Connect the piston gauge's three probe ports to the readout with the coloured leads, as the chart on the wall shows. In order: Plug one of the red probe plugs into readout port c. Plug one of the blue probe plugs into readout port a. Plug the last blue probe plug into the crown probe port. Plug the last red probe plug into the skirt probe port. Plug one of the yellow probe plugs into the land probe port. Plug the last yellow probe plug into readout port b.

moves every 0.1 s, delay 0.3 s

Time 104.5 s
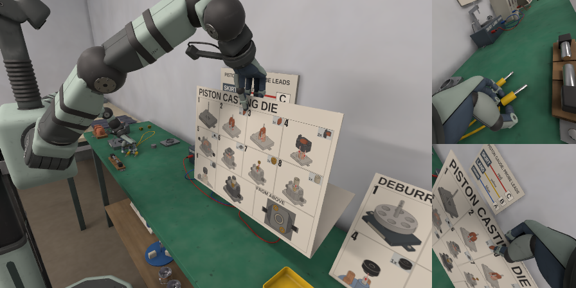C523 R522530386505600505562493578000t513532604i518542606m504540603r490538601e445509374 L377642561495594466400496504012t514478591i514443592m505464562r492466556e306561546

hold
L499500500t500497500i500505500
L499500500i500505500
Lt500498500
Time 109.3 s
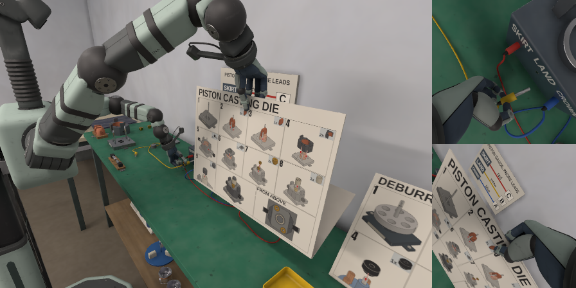C523 R523530386505600505562493578000t513532604i518543606m504540603r490539601e445509374 L469630500576553463534418454001t513471589i516452591m506462553r492464547e383562528

L498499500500500500500t502492497
hold
Lt502490495
hold
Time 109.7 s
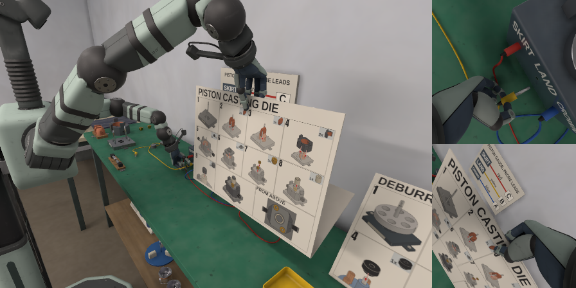C523 R523530386505600505562493578000t513532604i518543606m504540603r490539601e445509374 L471632501578553466537417457002t514472590i519453592m506462552r491463546e385564526

hold
hold
hold
L498498501
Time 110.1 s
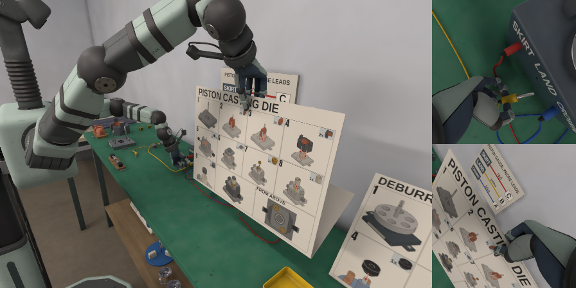C523 R523530386505600505562493578000t513532604i518543606m504540603r490539601e445509374 L471632501578553466537418458002t513472590i521453592m506462552r491463546e386564525

hold
hold
hold
L499502503499498501500
L500504505498496503500
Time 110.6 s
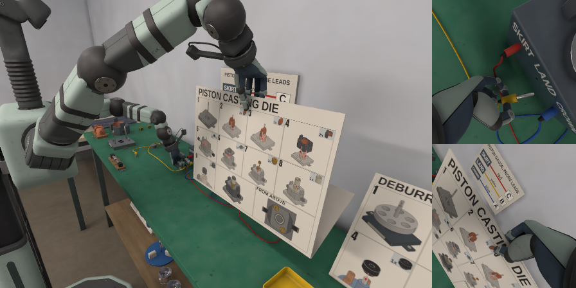C523 R523530386505600505562493578000t513532604i518543606m504540603r490539601e445509374 L471632502578553466537417457002t513472590i521453592m506462552r491463546e385564526

L501505506497496504500
L501504506497496503500
L501504507497496503500
L500504506498496503500
Rt504540472 L499502503499497502500
